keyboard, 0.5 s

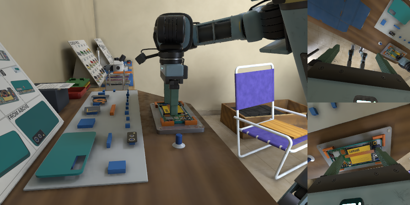R 47 193 603, 0 100 0, -9 0 100, 98. L 93 -58 236, 0 100 0, -35 0 94, 110. Base. Camera 226, 0 30 96, 100 1 0

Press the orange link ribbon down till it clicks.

R> f3 w1 e1
